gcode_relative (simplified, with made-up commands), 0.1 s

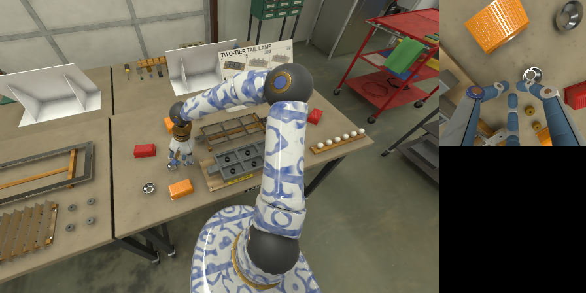R 461 169 901, -1 14 -99, 82 57 7, 16, tips 0 -16 147, 14 8 146, -14 8 146. Base. Camera 12 131 1548, 59 -16 -79, -26 -97 0

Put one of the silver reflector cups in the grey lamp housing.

G91 G1 X5.1 Y6.1 Z0.2 A0.0 B0.0 C0.0 S15.9
